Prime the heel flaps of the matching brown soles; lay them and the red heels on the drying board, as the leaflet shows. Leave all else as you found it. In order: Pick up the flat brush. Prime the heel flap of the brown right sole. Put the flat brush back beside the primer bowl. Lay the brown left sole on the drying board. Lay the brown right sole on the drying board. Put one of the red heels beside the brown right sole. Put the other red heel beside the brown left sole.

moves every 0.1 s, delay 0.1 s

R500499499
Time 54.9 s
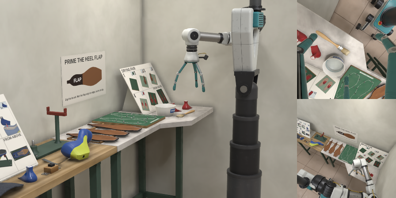C510 R562593883500600500461500408175t500404700i583548700m417548700e644526914

B502504503
B507514511
B513528522
B518542532
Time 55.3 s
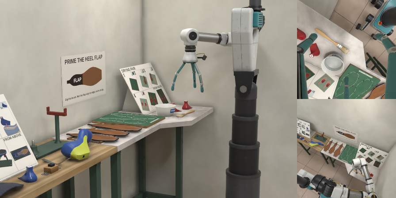C510 R557593881499600499462499407175t500404700i583548700m417548700e641526913

R496497491 B522551540
B525556543
B525555544
B523550541
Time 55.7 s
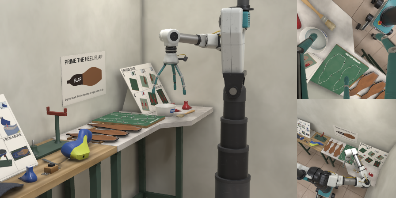C510 R528592855500600500473500404175t500404700i583548700m417548700e609528899

B519541534
R504500505 B515530525
B508516514
hold
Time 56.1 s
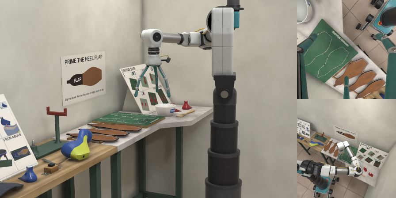C510 R508592835500600500482501402175t500404700i583548700m417548700e584526885

hold
hold
hold
hold
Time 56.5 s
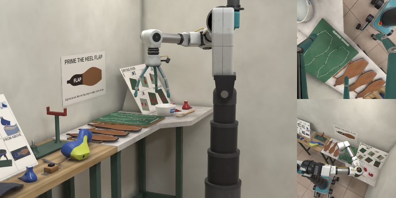C510 R508593837500600499482499402175t500404700i583548700m417548700e583525885

hold
hold
hold
hold
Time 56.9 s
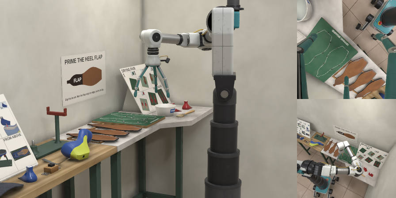C510 R508593835500600500482500402175t500404700i583548700m417548700e582526884

hold
hold
hold
hold
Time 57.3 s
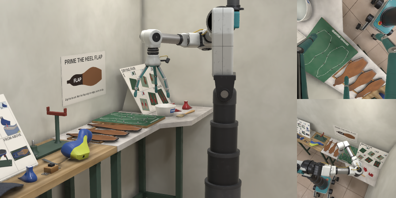C510 R508593835500600500482500402175t500404700i583548700m417548700e582526884

hold
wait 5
R504500505500497500500t500503500i497499500m503499500
R509501513500493500500t500509500i492496500m508496500
R518504526500486500500t500512500i490494500m510494500
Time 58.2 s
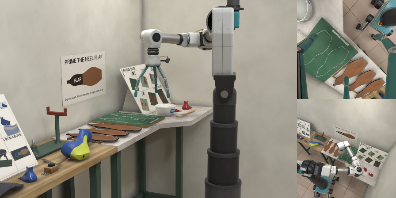C510 R508593836500600500484500401175t500406700i581547700m419547700e582526884

R526506537500480500500t500511500i491494500m509494500
R533509544500476500500t500511500i491494500m509494500
R537509547500474500500t500511500i491495500m510495500
R539509548500474501500t500511500i491495500m510495500
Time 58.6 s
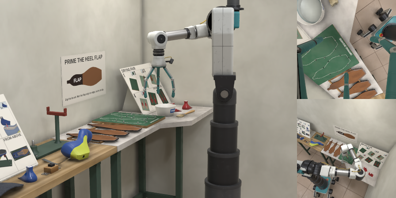C510 R517596849500600500507500400143t500422700i568539700m432539700e594511887

R539509548500473501500t500511500i490495500m510495500
R540509549500473501500t500511500i490495500m509494500
R540510549500472500500t500511500i490494500m509494500
R541510550501472500500t500511500i491494500m510494500
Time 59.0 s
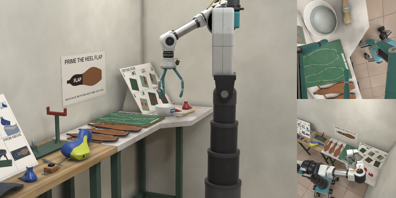C510 R529599863500600500534500406118t500436700i557533700m444533700e604483885

R541511551501472500500t500511500i490494500m510494500
R540511551500472500500t500511500i490494500m510494500
R539512550500473500500t500512498i490494500m510494500e517492493
R536516547500476500500t500512487i490494491m510494490e515502497
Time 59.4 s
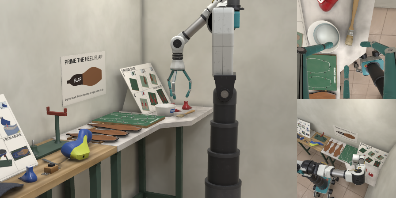C510 R544603883500600500565500424085t500452700i543524700m458524700e609471880

R534520542501479500500t500512477i489494481m511494480
R530526537501483500500t500512472i490494470m510494470
R526530532501486500500t500511482i491495478m509495479
R521532526500489500500t500510492i492495488m508495489
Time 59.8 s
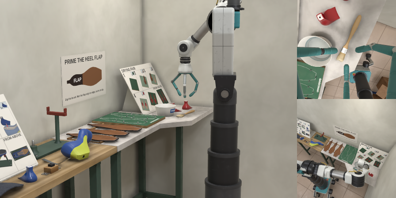C510 R555611898500600500581500442048t500470671i527515674m474515673e613471879

R516531520500492500500t500501498i498499500m502499500
R510525511t500511494i487493493m513493493
R505518505501498500500t500502499i498499498m502499498
R502509500t500508497i492495495m508495495
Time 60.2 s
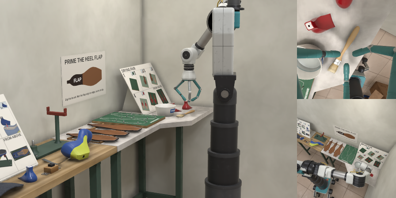C510 R560621905500600499586499449025t500481664i516509665m484509665e613478882

Rt500496503i504502503m495503503
Ri503502503
hold
hold
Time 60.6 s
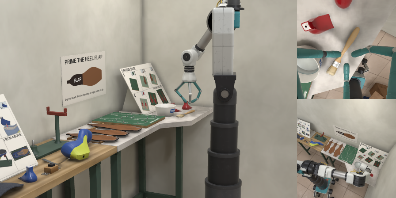C510 R560623905500600500586500449031t500478667i518511667m481511667e612480882

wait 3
R500498497
R500497497
hold
hold
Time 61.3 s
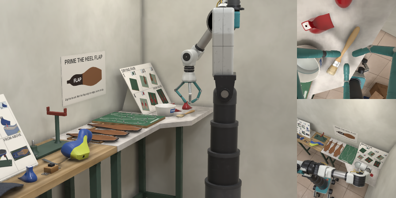C510 R560623905500600500586500449032t500478667i519511668m480511667e612479882

hold
R500504498
R501510499
R501521499500500501500
R501528500
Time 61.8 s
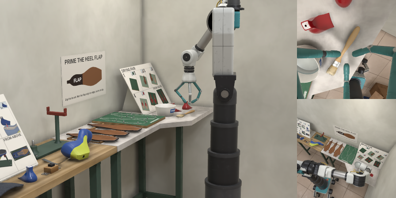C510 R560624904500600500586500449032t500478667i519511668m480511667e612480882

R501531499
R500529498
R500523498
R500517499
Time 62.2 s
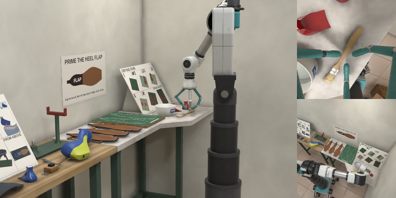C510 R560634905500600500586500449032t500478667i519511668m480511667e609488884

R500511499
R501506499
hold
R501501498t500499501
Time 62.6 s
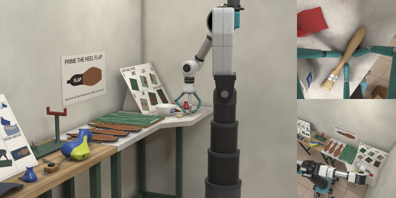C510 R560639905499600500586500449032t500478666i519511667m480511667e608491885

hold
Rt500499502
Ri501500501
hold
Rt500504501i496497500m504497500
Rt500510501i491494500m509494500
Rt500511500i490494500m510494500
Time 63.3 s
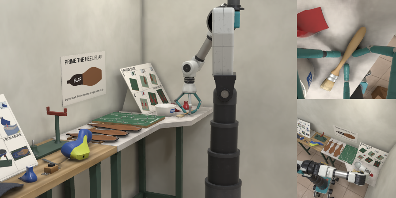C510 R560639905499600500586501449031t500479667i519511667m480511667e608491885

Rt500499500i500500499m500500499
Rt500500498i500499497m500499497
Rt500502497i498498496m502497496
hold
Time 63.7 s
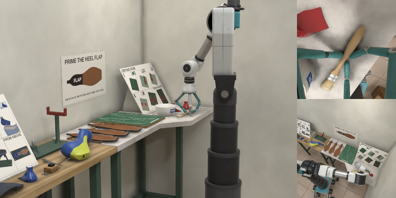C510 R560639905499600500586501449019t500483666i513508666m487509666e607491885

Rt500505499i496497499m504497499
hold
hold
Ri498497499m502497499
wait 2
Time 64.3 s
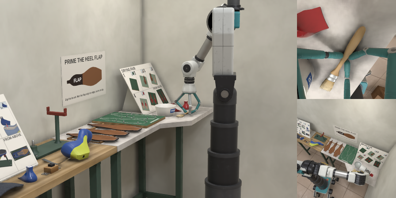C510 R560639905499600500586501449013t500484666i509507665m490508665e607492885

R501499498
R501497498
R501494498
R501490498
R500482498
R500475498500501500500
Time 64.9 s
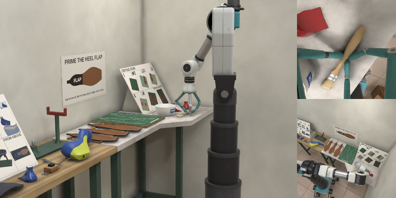C510 R560638905499600500586500449013t500484666i509507665m491507665e608490885

R501467497502502498500
R502463495503504496500
R505462492506507492500e504478495
R506462490508510489500e500482496
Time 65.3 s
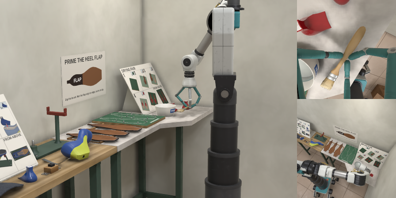C510 R561629905501600502585500448013t500484666i509507665m491507665e610483883

R507463489510512487500e498485497
R508463490512514486500
R509464490513514485500
R508465490513514485500
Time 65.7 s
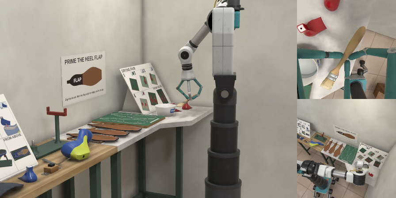C510 R564616902515598511577495437013t500484666i509507665m491507665e610476882

R505467491512514485500
R498470493512514485500
R487476496512514485500
R476482499513514485500
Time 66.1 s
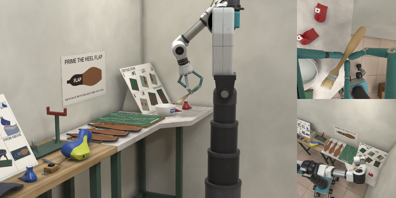C510 R567606900531593520567493426013t500484666i509507665m491507665e607476882

R468486503513515485500
R466489504513514485500
R472491503510511488500
R481494500507508491500
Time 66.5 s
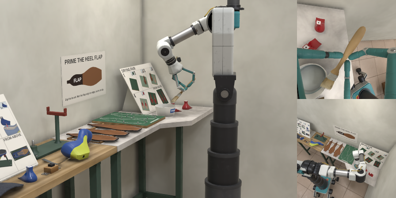C510 R559599901552581526550495414013t500484666i509507665m491507665e600498887

R488495499505505494500
R491497498504504495500
R491498498503503496500e484513499
R491499498503503496500e480504500
